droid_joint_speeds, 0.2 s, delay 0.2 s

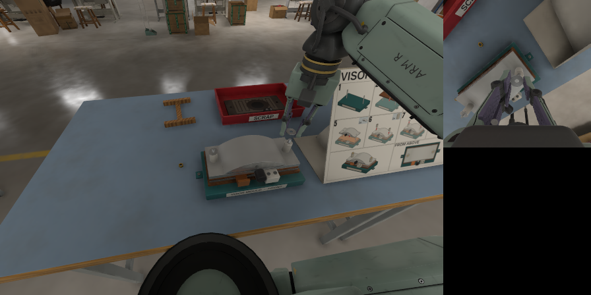R joints 101 110 -61 110 -60 108 -122, 524 -250 997, 1 0 -100, -62 -78 -1, 24. Torso joints 557. Base. Head -10 48. Camera 233 -14 1285, 66 -12 -74, -17 -98 0

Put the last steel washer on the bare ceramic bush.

[0.01, -0.02, -0.02, 0.04, -0.02, -0.02, 0.01, 0.88, 0.000, 0.000, 0.000, 0.00, 0.00, 0.00]
